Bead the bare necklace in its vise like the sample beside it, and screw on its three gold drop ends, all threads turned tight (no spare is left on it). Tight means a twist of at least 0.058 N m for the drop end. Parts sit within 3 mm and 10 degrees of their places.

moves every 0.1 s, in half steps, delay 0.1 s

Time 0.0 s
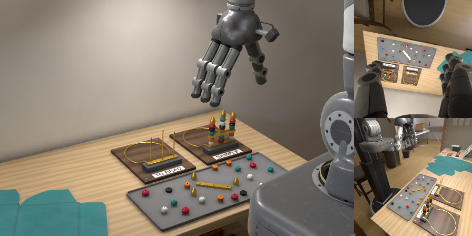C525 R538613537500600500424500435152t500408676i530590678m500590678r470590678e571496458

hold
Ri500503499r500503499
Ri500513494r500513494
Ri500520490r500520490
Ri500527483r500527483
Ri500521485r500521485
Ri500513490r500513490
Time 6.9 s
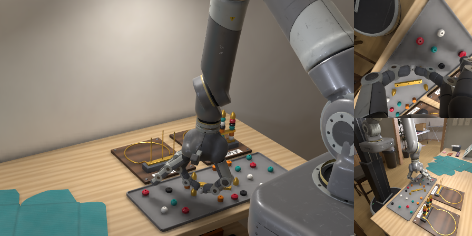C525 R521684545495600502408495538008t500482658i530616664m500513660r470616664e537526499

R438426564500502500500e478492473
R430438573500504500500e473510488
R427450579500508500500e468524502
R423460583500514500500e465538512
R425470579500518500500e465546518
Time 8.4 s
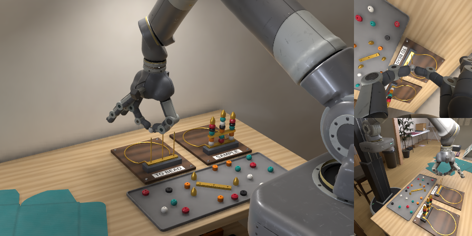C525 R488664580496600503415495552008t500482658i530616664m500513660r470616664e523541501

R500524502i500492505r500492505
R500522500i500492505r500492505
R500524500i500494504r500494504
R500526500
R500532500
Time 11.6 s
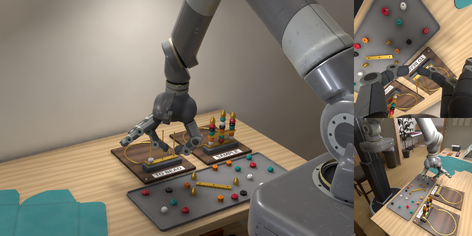C525 R506678565495600501402495521016t500479658i530625657m500519660r470625657e533534504

R544560463500476500500
R527544476500484500500
R513530487500492500500
R506514496
hold
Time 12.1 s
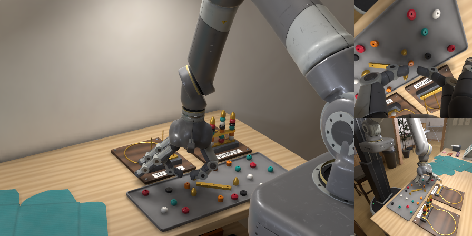C525 R513689559494600501400494508016t500479658i530625657m500519660r470625657e536537508

hold
R502512502
R504524502
R504524502
R500516502
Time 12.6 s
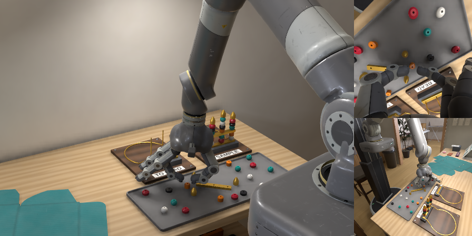C525 R514693559494600500400494508016t500479658i530625657m500519660r470625657e536540510

R500510500
hold
R502502500
hold
R500500500
hold
Rt500505500m500496500
Rm500495500
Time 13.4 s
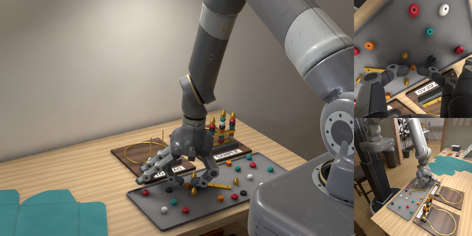C525 R514694559494600501400494508016t500479658i530625657m500519660r470625657e536541511

Rt500505500m500495500
Rt500504500m500495500
Rt500499499m500499499
Rt500499498i500498502m500498498r500498502
Rt500501498i500497503m500497498r500497503
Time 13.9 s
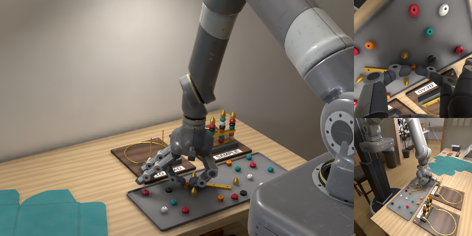C525 R514694559494600501400494508008t500483658i530625657m500514660r470625657e536541511

Rt500502499i500496503r500496503
R500498500i500497503m500498500r500497503
R500488500i500497502r500497502
R496476502i500496503r500496503
R483458513m500497499
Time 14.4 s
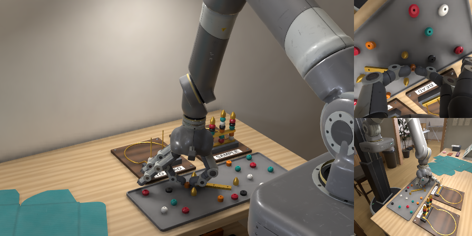C525 R514693559494600501400494508008t500483658i530619662m500514660r470619662e536539510

R468442526
R452432537i500498501r500498501
R441426546500504498500
R437424550500526498500
R437428550500550500500
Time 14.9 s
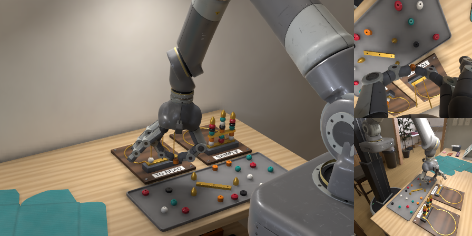C525 R502675569495600501401495512007t500483658i530615664m500514661r470615664e531535504

R443440546500554500500e459516481
R450456539500548500500e463522486
R464476526500532500500e476520496
R481494515500516500500e486514501
R493500508e494508502
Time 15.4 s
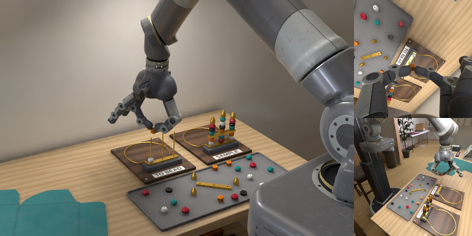C525 R489663579496600502414495551007t500483658i530615664m500514661r470615664e523540501

hold
hold
hold
R500512500t500502500i500499501m500496498r500499501
R500522500i500498502r500498502
